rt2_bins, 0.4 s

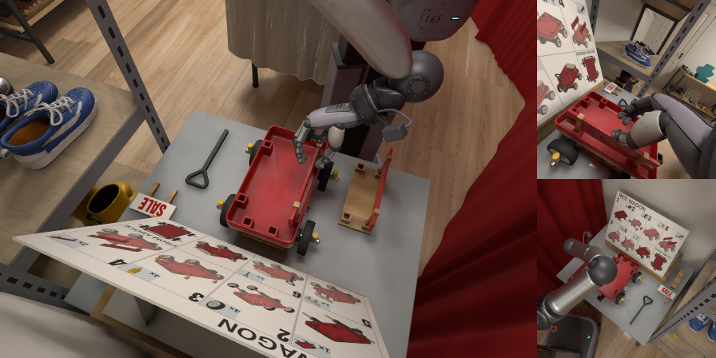R 391 -294 202, 35 -24 -91, -46 -88 5, 17, tips 12 25 104, 20 54 105, 5 54 105, -8 34 55. Base. Camera 695 -388 653, -51 3 -86, 7 100 0

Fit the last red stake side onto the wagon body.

0 126 129 129 129 129 128 203 128 128 128 128 128 128 128 128 128 128 128 128 84 148 128
